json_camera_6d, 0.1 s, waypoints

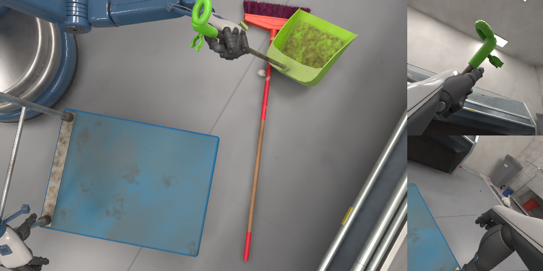R -582 368 1185, 0 7 100, 25 97 -7, 136, tips 21 -15 175, 30 148 177, 6 149 178, -18 150 173, -40 147 146. L 54 -190 1004, 5 100 7, -67 -1 74, 0, tips 96 -129 118, 33 -84 101, 7 -64 78, -17 -60 74, -41 -65 94. Camera 1619, 0 -7 -100
{"right": {"position": [-0.582, 0.368, 1.185], "rotation": [0.969, -0.246, 0.020, 0.247, 0.966, -0.069], "gripper": 0.136, "thumb": [0.021, -0.015, 0.175], "index": [0.030, 0.148, 0.177], "middle": [0.006, 0.149, 0.178], "ring": [-0.018, 0.150, 0.173], "little": [-0.040, 0.147, 0.146]}, "left": {"position": [0.054, -0.190, 1.004], "rotation": [-0.738, 0.084, -0.670, -0.673, -0.013, 0.740], "gripper": 0.000, "thumb": [0.096, -0.129, 0.118], "index": [0.033, -0.084, 0.101], "middle": [0.007, -0.064, 0.078], "ring": [-0.017, -0.060, 0.074], "little": [-0.041, -0.065, 0.094]}}

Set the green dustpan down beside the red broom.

{"right": {"position": [-0.582, 0.368, 1.185], "rotation": [0.969, -0.247, 0.019, 0.247, 0.966, -0.071], "gripper": 0.136, "thumb": [0.021, -0.015, 0.175], "index": [0.030, 0.148, 0.177], "middle": [0.006, 0.149, 0.178], "ring": [-0.018, 0.150, 0.173], "little": [-0.040, 0.147, 0.146]}, "left": {"position": [0.018, -0.185, 0.990], "rotation": [-0.665, 0.132, -0.735, -0.745, -0.047, 0.665], "gripper": 0.000, "thumb": [0.091, -0.136, 0.113], "index": [0.033, -0.084, 0.099], "middle": [0.007, -0.065, 0.077], "ring": [-0.017, -0.062, 0.073], "little": [-0.041, -0.065, 0.092]}}
